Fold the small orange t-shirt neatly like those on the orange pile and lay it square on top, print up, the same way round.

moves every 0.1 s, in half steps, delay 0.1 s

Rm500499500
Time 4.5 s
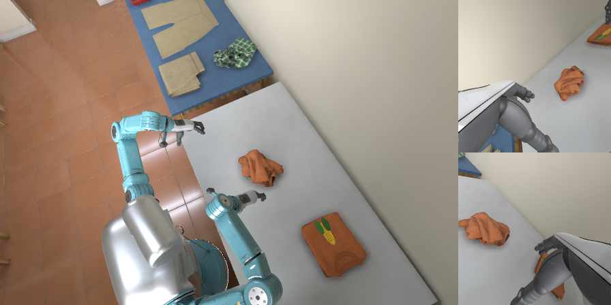C562 R486762324500600500588500548096t515488623i521606624m504606625e497723247 L426748396500600500412500452096t515512623i521394624m504394625e350743406

R502500499 L508502499
R503500497 L522506495m500501500
R506500493t500503501i500498501 L541510488t500497501i500502501
R509500491t500508502i500495501m500497500 L561516483t500492503i500505502m500503501
R512500488t500501500i500499500m500499500 L574522480t500498500i500501500m500501500
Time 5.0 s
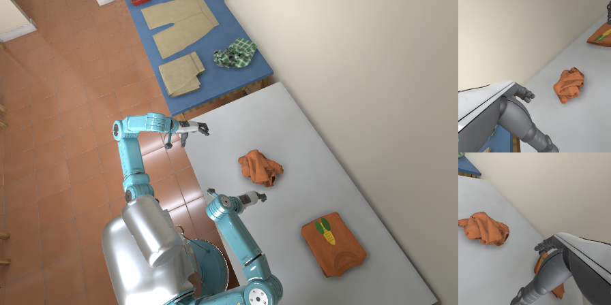C562 R486762323500600500588500548096t515489624i521604625m504605625e497723246 L432750395500600500412500452096t515511624i521395625m504395625e353742407

R516502486t500511502i500493502m500494500 L584528477t500489502i500508502m500506500
R518500485t500499500i500499500m500497500 L588532476t500501500i500500499m500501500
R519500485t500501500m500499500 L586536476t500496501i500498500
R520500486m500499500 L583540475t500491501i500499500m500501500e565482499
R520500486t500505501i500498501m500498500 L581544476t500500499i500498498m500504499e564482495
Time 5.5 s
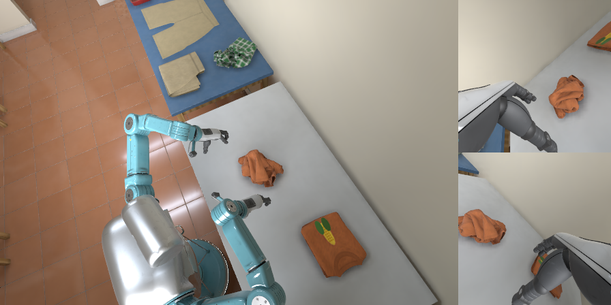C562 R491762319500600500588500548091t515494625i521600625m504601625e499724242 L455758388499600500412499452090t515504625i521402627m504397626e370735408

R522500486t500501500i500497500 L580546477t500502499i500500499e566490494
R524502485t500506501i500495501m500498500 L576546479t500505498i500498499m500504500
R526500484t500515501i500490501m500495500 L574548480t500500499m500503500
R526500484t500501499i500499499m500496500 L572550479m500503500
R526500484t500498499i500500499m500495500 L570554479t500499500m500502500
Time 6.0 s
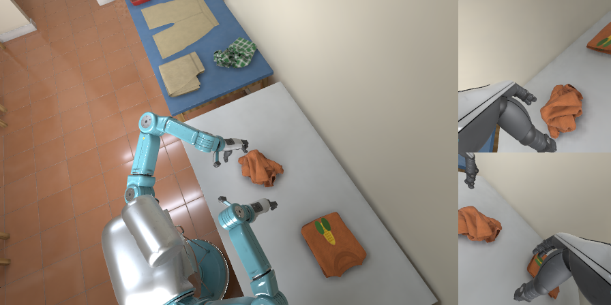C562 R497762315500600500588500548074t515505626i521592627m504597625e500726236 L475770382499600500412499452083t515502624i521405627m504403625e388733406

R526502486t500496499i500501499m500496500 L568558480t500499500i500496498m500502500
R531504486t500501499i500497500m500495500 L565562479t500496500i500493498
R533506485i500496500m500495500 L562568481t500485501i500501500m500505500e556522483
R533506485t500503500i500496500m500495500 L556568483t500499500i500497498m500501500e553518481
R529504487t500505500i500496500m500496500 L548562485i500503498e544524485
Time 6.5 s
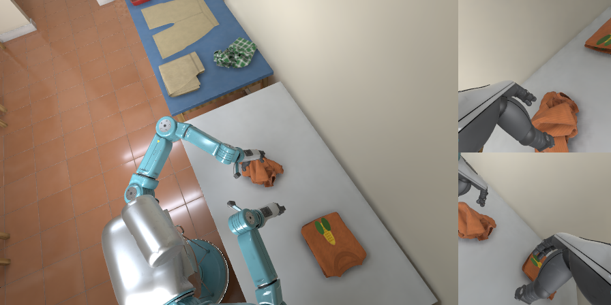C562 R505763311500600500588500548072t515503624i521591626m504589625e502728230 L493787377499600500412499452072t515494625i521406627m504408625e405738402

R524504489i500496500m500497500 L536550488t500501500i500493498m500501500e535522486
R519502494t500505500 L525538493t500493500i500497499m500503500
R511500495t500516499i500490499m500494499 L515520495t500502500i501497499m500499500
Rt500504500i500498500m500498500 L505510498i500502499m500498500
R500502500t500497500i500501500m500501500
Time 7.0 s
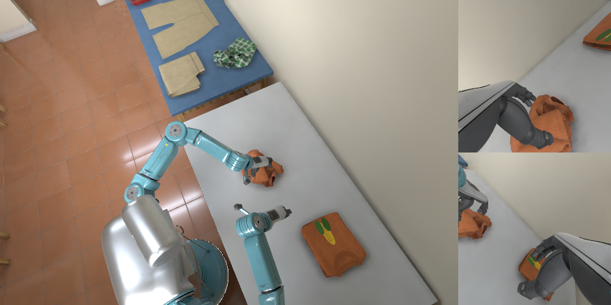C562 R510764309500600500588500548053t515515624i521582625m504583625e503730227 L500797374500600500412500452075t515495625i521403626m504408625e414743399

Li500503499
hold
L500504500i500502500
L500510500m500501500
L499520498
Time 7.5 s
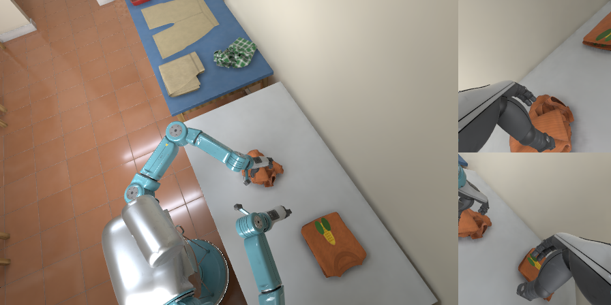C562 R510764309500600500588500548062t515509624i521585625m504586625e503730227 L500798374500600500412500452078t515499625i521407625m504407625e414743399

L501528497i500501500
L501538497t500499500i500503500m500501500
L501544497t500494500i500505500m500502500
L501542497t500499500i500501500m500501500
L502538499i500499500
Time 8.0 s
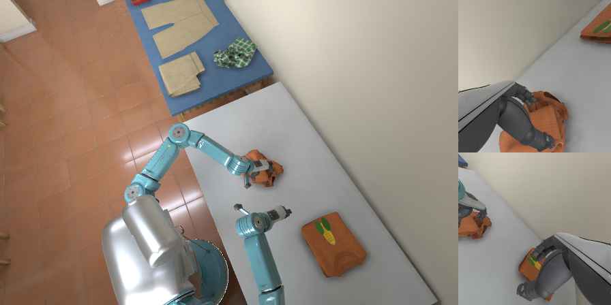C562 R510764309500600500588500548062t515509624i521585625m504586625e503730227 L500807374500600500412500452072t515496625i521410625m504408625e415747399

L500530500
L500522500
L499514498i500499500
hold
hold
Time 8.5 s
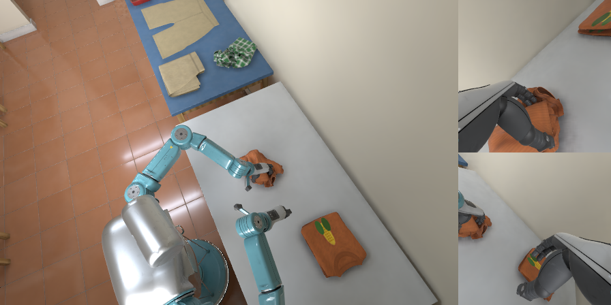C562 R510764309500600500588500548062t515509624i521585625m504586625e503730227 L501814374500600500412500452074t515498625i521409625m504409625e416751399

hold
Lt500499499i500503500m500502500
Lt500494499i500509500m500508500
Lt500489500i500513500m500512500
Lt500487500i500513500m500512500
Lt500494500i500503500m500501500
Lt501480497i500512498m500505499
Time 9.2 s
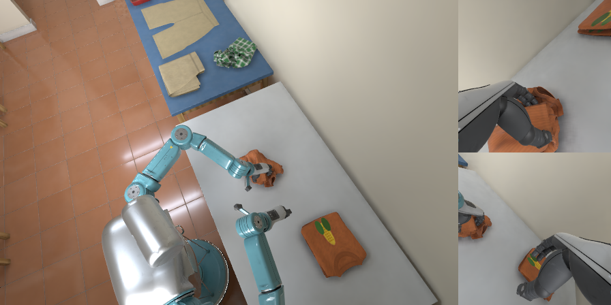C562 R510764309500600500588500548062t515509624i521585625m504586625e503730227 L501813373500600500412500452053t515488624i521421625m504419625e416751399

Lt503467492i500521496m500511498
Lt503463489i500525494m500515497
Lt502473490i499519495m500514497
Lt501484494i499514496m500512498
Lt502484493i499515495m500510498
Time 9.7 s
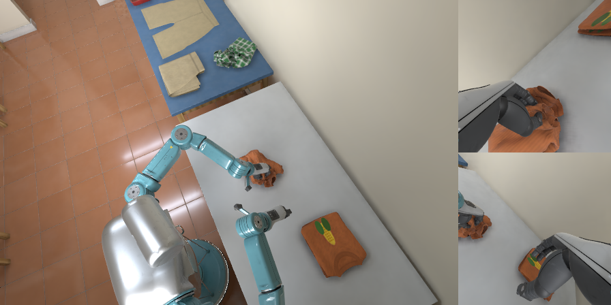C562 R510764309500600500588500548062t515509624i521585625m504586625e503730227 L501813374500600500412500452004t517456618i521441622m504434622e416751399

Lt502483492i500517494m500508499
Lt502481491i500519493m500507499
Lt502480490i499520492m500507498
Lt502478489i498521491m500508497
Lt503477488i500522490m501508497
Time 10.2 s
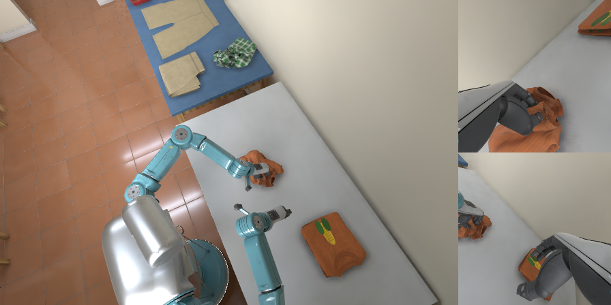C562 R510764309500600500588500548062t515509624i521585625m504586625e503730227 L501813374500600500412500452000t517456620i520441624m504442623e416751399

hold
Li503523490m501508497
Lt503476488m500509497
Li500524490
Lt503475487m500509496
Lt503474486i500525489m500509496
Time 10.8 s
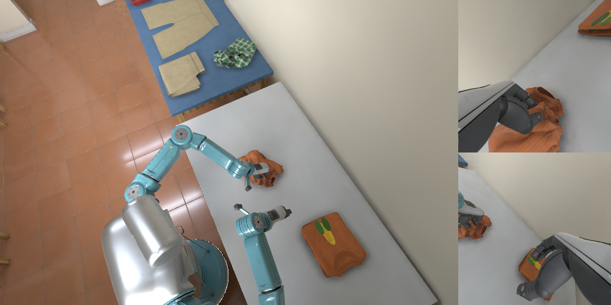C562 R510764309500600500588500548062t515509624i521585625m504586625e503730227 L501813374500600500412500452000t517456621i520441625m504444623e416751399

Li498525488m501510496
hold
Lt502473485i499526488
Li497526488
Lt501472485m500509496
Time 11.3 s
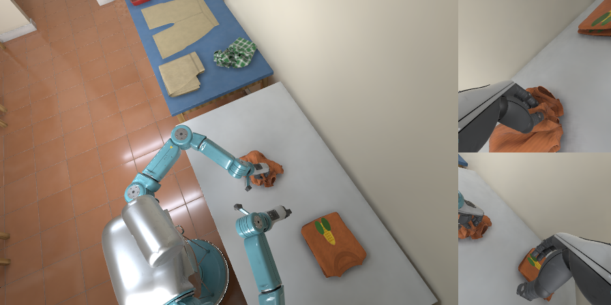C562 R510764309500600500588500548062t515509624i521585625m504586625e503730227 L501813374500600500412500452000t518456621i521442625m505446623e416751399

hold
L501492502t502471484i499527487
L499482503m500509495
L496468506e493480503
L495456509e488468503
L493444514e485470505
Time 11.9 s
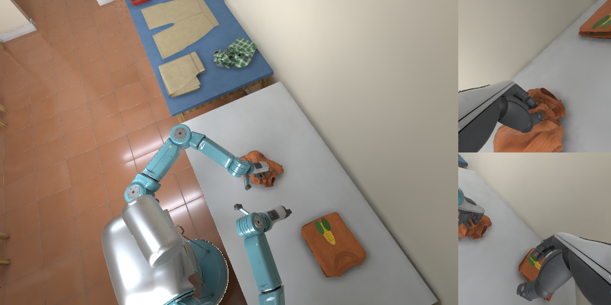C562 R510764309500600500588500548062t515509624i521585625m504586625e503731227 L500810374500600500412500452000t518457622i520442626m504447624e415749399

L491438519e481472506
L488442523
L487444525
L485448529
L481450535
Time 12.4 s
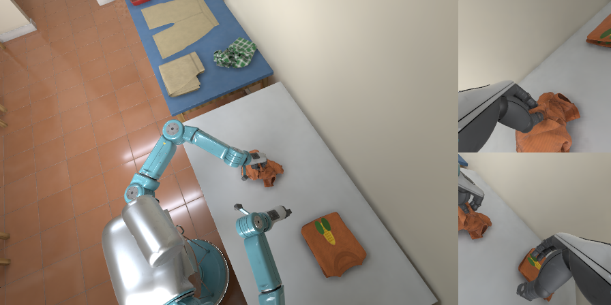C562 R510764309500600500588500548062t515509624i521585625m504586625e503731227 L498795379500600500412500452000t518456622i520442626m504447624e410742401

L477452541
L475454546
L473458552e457484513
L470466555
L470476555
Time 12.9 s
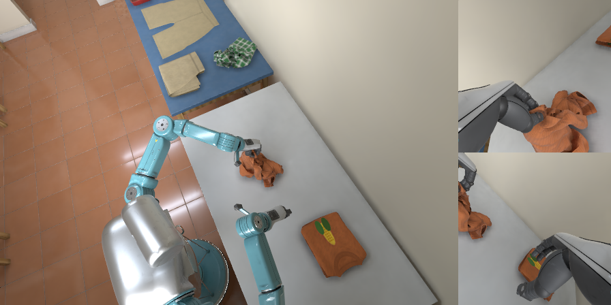C562 R510764309500600500588500548062t515509624i521585625m504586625e503730226 L492782391500600500412500453000t518456622i520442626m504447624e401738404

L469490553
L472494554
L470498555
L468500556
L469500558
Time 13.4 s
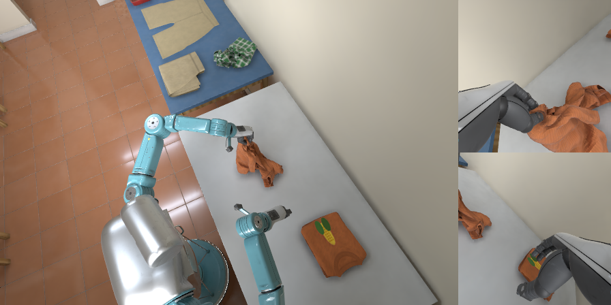C562 R510764309500600500588500548062t515509624i521585625m504586625e502730226 L484779405500600500412500452000t518456622i520442626m504447624e390740408

L470500555
L472500550
L479500540
L485500529
L492500517
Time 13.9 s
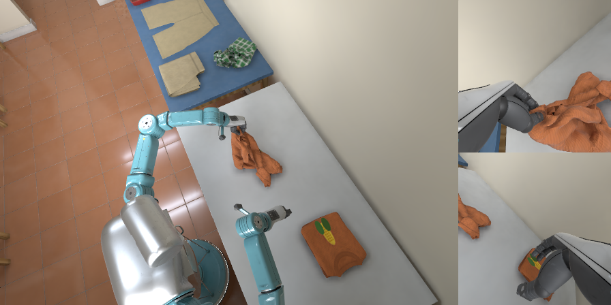C562 R510764309500600500588500548062t515509624i521585625m504586625e502730226 L476779419500600500412500452000t518456622i520442626m504447624e383743410

hold
L500500500
hold
hold
hold
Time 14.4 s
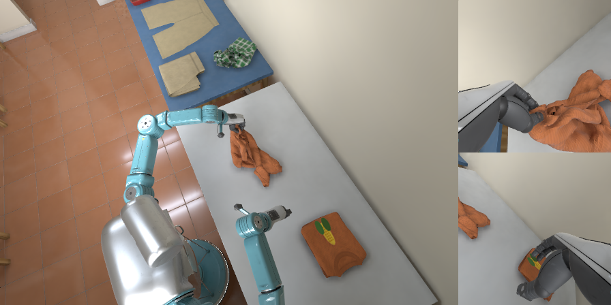C562 R510764309500600500588500548062t515509624i521585625m504586625e502730226 L475779421500600500412500452000t518456622i520442626m504447624e382743410

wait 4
R497502512503500503500
R492506526507500506500t500501500
R487512543512500508500i500499500m500499500
R484516556516500510500t500502500i500498500m500498500
R480520568520500515500t500505500i500497500
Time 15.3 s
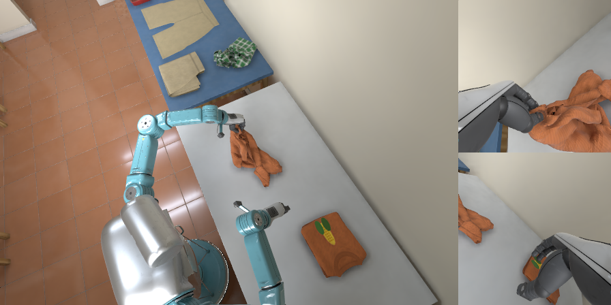C562 R508765315497600505588501548061t515509624i521585625m504586625e503731229 L475779421500600500412500452000t518456622i520442626m504447624e382743410

R477522576521500517500t500502500i500498500m500498500
R477528581523498516500t500504500i500497500
R477530581523498516500t500509500i500493500m500496500
R478532578523498516500t500501500i500499500m500499500
R478532578523500516500t500506500i500496500m500497500
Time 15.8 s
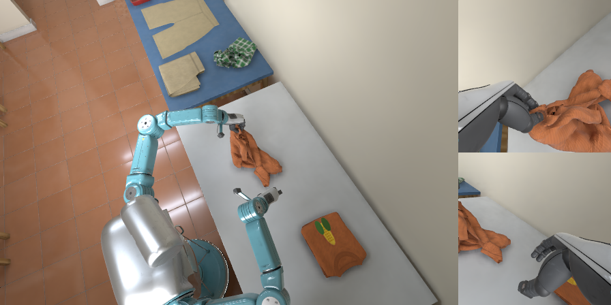C562 R502771335482596523587505549052t515515624i521580625m504583625e504738241 L475779421500600500412500452000t518456622i520442626m504447624e382743410

R480534577522500514500t500497500i500502500
R479536575522498514500t500498500i500500499m500498500
R479540575522498514500i500501500
R481542574522498514500t500499500i500499500m500498500
R483544574520498515500t500501500
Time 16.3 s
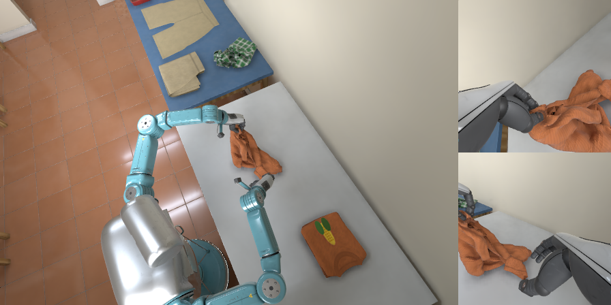C562 R496780357469586541586507551049t515515625i521579625m504580625e503750253 L475779421500600500412500452000t518456622i520442626m504447624e382743410

R483546574520498515500t500502500i500498500m500498500
R483550574522498514500t500505500i500498500m500499500
R484550571521498512500t500502500m500499500
R488548565518498511500t500504500i500497500m500498500
R488542556516498510500t499500500i501500500m499500500
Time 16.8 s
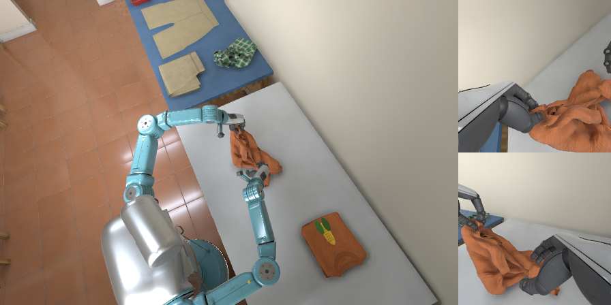C562 R491792377457572554583509555044t515518625i521577625m504577625e498763264 L475779421500600500412500452000t518456622i520442626m504447624e382743410

R492534541512498508500t500499500i500499500m500499500
R495524528509500505500i500501500
R498512514
R500504504
hold
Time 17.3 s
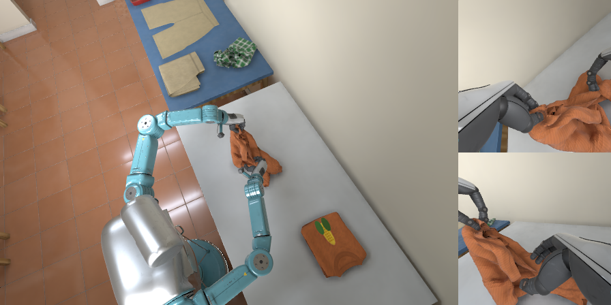C562 R489800387452564560582509556044t515518625i521576625m504576625e493771271 L475779421500600500412500452000t518456622i520442626m504447624e382743410

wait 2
R495504504
R491508509
R487516515e494494516
R485520520e492488521 Le497492499
R483524525
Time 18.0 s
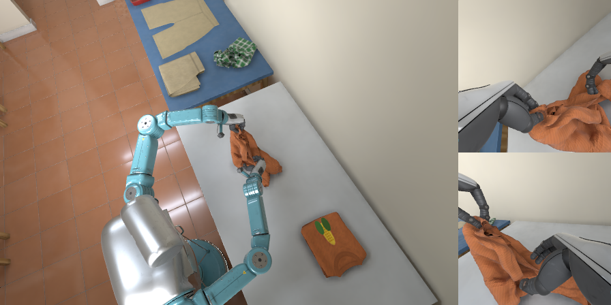C562 R487802389452564560582509556044t515517625i521576625m504576625e492770273 L475779421500600500412500452000t518456622i520442626m504447624e382743410

R477524528
R478526525
R481522522
R486518517
R490512511
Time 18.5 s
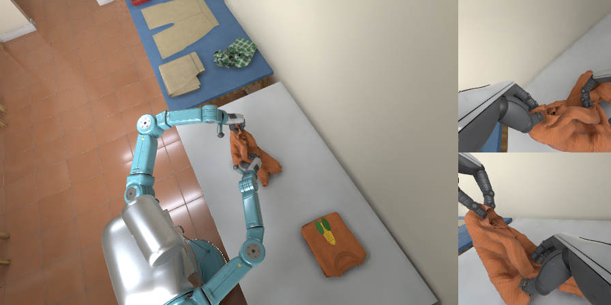C562 R482808396452564560582509556044t515517625i521576625m504576625e486772280 L475779421500600500412500452000t518456622i520442626m504447624e382742410

hold
R499502503
hold
hold
hold
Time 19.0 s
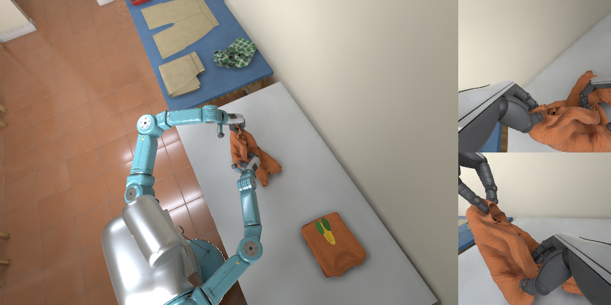C562 R481810397452564560582509556044t515517625i521576625m504576625e485773282 L475779421500600500412500452000t518456622i520442626m504447624e382742410

Rt500504500i500497500m500497500
Rt500505500i500495500m500495500
Rt500505500
Rt500505500i500495500m500495500
Rt500505500i500495500m500495500
Rt500505500i500495500m500495500
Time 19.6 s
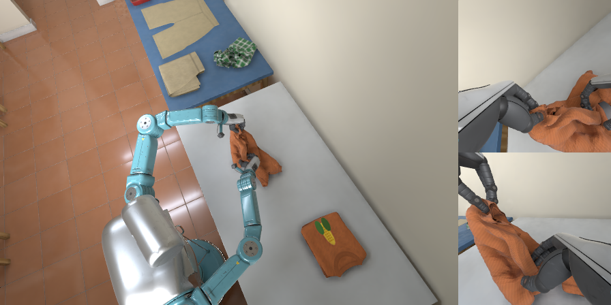C562 R481810397452564560582509556032t515523625i521570625m504570625e485773281 L475779421500600500412500452000t518456622i520442626m504447624e382742410

Rt500505500i500495500m500495500
Rt500505500i500495500m500495500
Rt500505500i500495500m500495500
Rt500505500i500495500m500495500
Rt500505500i500495500m500495500
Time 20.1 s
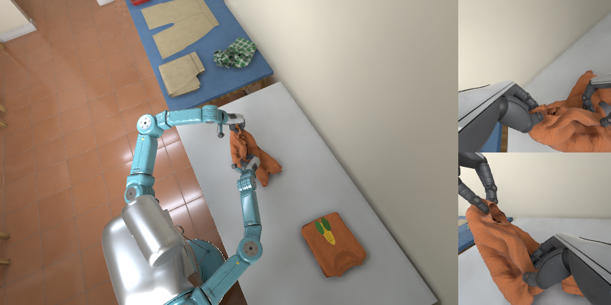C562 R481810397452564560582509556017t516531625i521563625m504562625e485773281 L475779421500600500412500452000t518456622i520442626m504447624e382742410

Rt500505500i500495500m500495500
Rt499505500i500495500m500495500
Rt499505500i500495500m500495500
Rt500506500i500494500m500495500
Rt500506500i500494500m500495500
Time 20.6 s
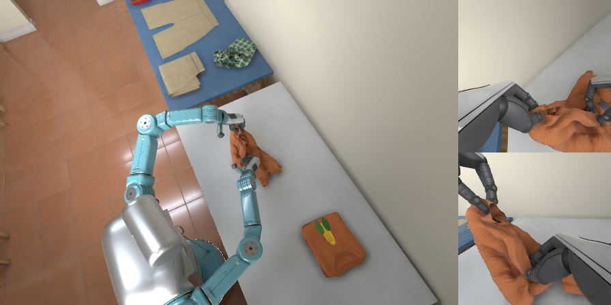C562 R481810397452564560582509556002t515538625i521555626m504554625e485773281 L475779421500600500412500452000t518456622i520442626m504447624e382742410

Rt500507499i500494499m500495500
Rt500507499i500493498m500495500
Rt500506499i499496499m500499499
Rt502520492i498486494m500494496
Rt504534484i497477489m501489493
Rt506541477i496471485m501485492
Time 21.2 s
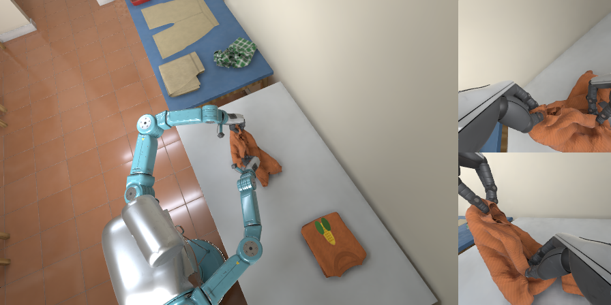C562 R481810397452564560582509556000t515540626i521552626m504551626e485773281 L475779421500600500412500452000t518456622i520442626m504447624e382742410

hold
Rm499486492
hold
Rt506540478
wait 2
R502492495497500499500 L498498501
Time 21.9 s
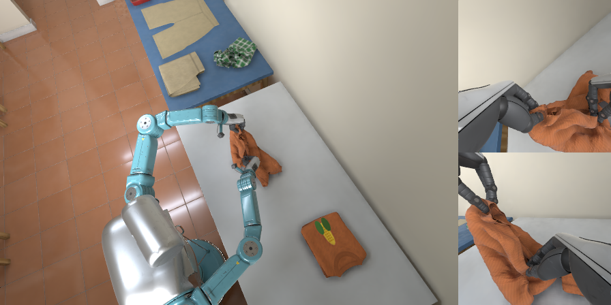C562 R481810397452564560582509556000t514542625i522549625m505550625e485773281 L475779421500600500412500452000t518456622i520442626m504447624e382742410

R504482489497502497500 L498496501
R507470481496502495500 L497492499
R507462477495502494500 L497492499
R510454474492504493500 L497488499
R510448474491506491500 L496486500
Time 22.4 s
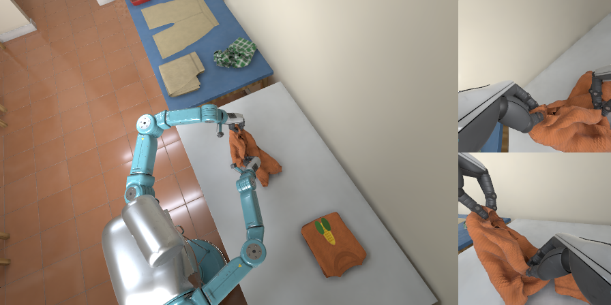C562 R482803393456568559583507555000t514542625i522549625m505550625e488769279 L475777421500600500412500452000t518456622i520442626m504447624e381742410

R510444474491506491500 L496482500
R509444476493504490500 L495482498
R510442478492504488500 L495480498
R509442481492506488500 L495480498501500497500
R508440483492508488500 L493478499503500497500
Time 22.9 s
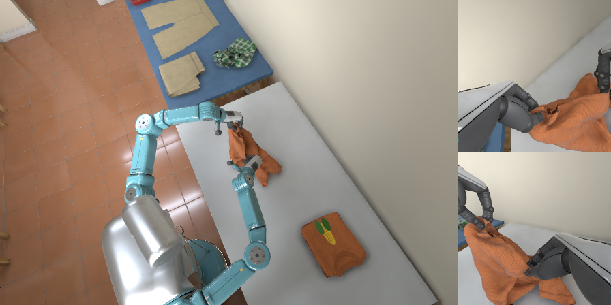C562 R485788386466576556587503550000t514542625i522549625m505550625e492758275 L473773421500600500412500452000t518456622i520442626m504447624e381741409

R508440483494506487500 L493476499503500497500
R506440484494506487500 L493474499504500494500
R506440484493506485500 L492472497505500491500
R503438488495508485500 L491470495504500489500
R503438488495508485500 L490470498506500489500
